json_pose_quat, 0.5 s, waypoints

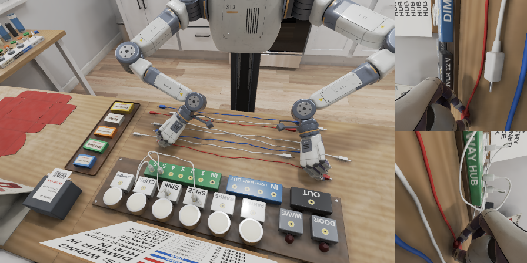R 541 -263 813, -6 -72 -69, 100 -9 0, 0, tips 15 37 124, 15 60 126, 7 44 65, -10 41 58, -21 40 53. L 586 326 813, 24 68 -69, -94 33 0, 2, tips 15 -35 124, 16 -59 126, 7 -45 63, -10 -43 56, -22 -41 51. Base. Camera 1011 91 1485, -61 -25 -75, -25 96 -12
{"right": {"position": [0.541, -0.263, 0.813], "rotation": [0.265, 0.678, 0.622, -0.287], "gripper": 0.000, "thumb": [0.015, 0.037, 0.124], "index": [0.015, 0.060, 0.126], "middle": [0.007, 0.044, 0.065], "ring": [-0.010, 0.041, 0.058], "little": [-0.021, 0.040, 0.053]}, "left": {"position": [0.586, 0.326, 0.813], "rotation": [0.320, -0.531, 0.751, 0.227], "gripper": 0.002, "thumb": [0.015, -0.035, 0.124], "index": [0.016, -0.059, 0.126], "middle": [0.007, -0.045, 0.063], "ring": [-0.010, -0.043, 0.056], "little": [-0.022, -0.041, 0.051]}, "base": [0.000, 0.000, 0.000]}

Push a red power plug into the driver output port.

{"right": {"position": [0.541, -0.254, 0.854], "rotation": [0.263, 0.678, 0.623, -0.287], "thumb": [0.017, 0.053, 0.118], "index": [0.018, 0.042, 0.120], "middle": [0.007, 0.045, 0.062], "ring": [-0.011, 0.042, 0.056], "little": [-0.022, 0.042, 0.051]}, "left": {"position": [0.586, 0.315, 0.860], "gripper": 0.000, "thumb": [0.017, -0.044, 0.121], "index": [0.017, -0.050, 0.123], "ring": [-0.010, -0.044, 0.056], "little": [-0.021, -0.040, 0.052]}}
